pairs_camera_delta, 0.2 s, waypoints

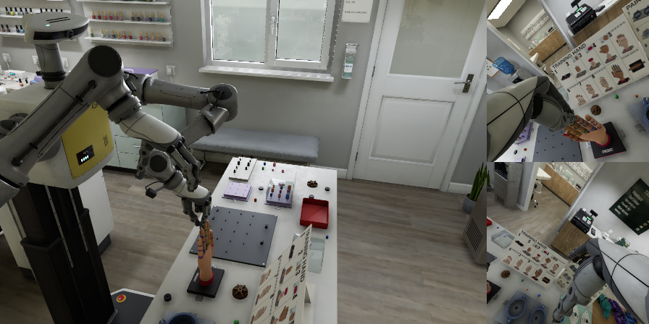R -159 30 715, -1 87 49, 97 13 -20, 104, tips 9 -10 133, 25 112 135, 7 113 135, -11 113 131. L -135 186 1050, 5 86 51, -100 1 8, 0, tips 18 -45 134, 18 -57 135, 7 -49 68, -11 -47 60. Base. Camera 951, 1 -87 -49

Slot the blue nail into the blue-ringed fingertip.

R: position x=+0 y=+0 z=+0 rotation rx=+0.0 ry=+0.0 rz=+0.0 | L: position x=+0 y=+6 z=+3 rotation rx=-0.1 ry=+0.0 rz=+0.0 grip=+1 thumb thumb_x=+3 thumb_y=-26 thumb_z=-12 index index_x=+5 index_y=+26 index_z=-13 middle middle_x=+0 middle_y=+0 middle_z=+0 ring ring_x=+0 ring_y=+0 ring_z=+0 | base forward=+0 left=+0 turn_left=+0.0
